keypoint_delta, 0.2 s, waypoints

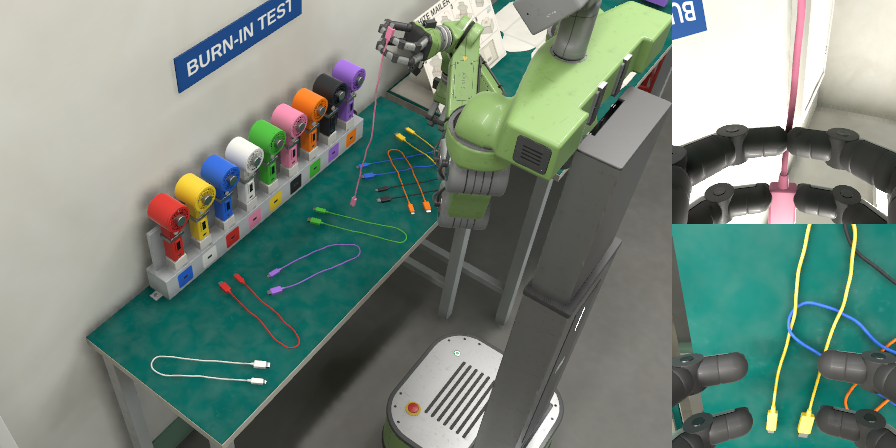R 353 1421 1737, 0 100 0, -61 0 -79, 37, tips 18 -27 130, 18 26 130, -18 26 130, -18 -27 130. L 133 966 1443, -80 -24 -54, 56 0 -83, 0, tips 18 8 131, 18 -5 131, -18 -14 129, -18 14 130. Base. Camera 1531, 2 73 68, 100 -3 0

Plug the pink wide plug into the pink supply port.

R500500498503500504497500496t500500500i500500500m500500500r500500501 L500500498502500496498500504t500492495i500513492m500510494r500490495 B500500500
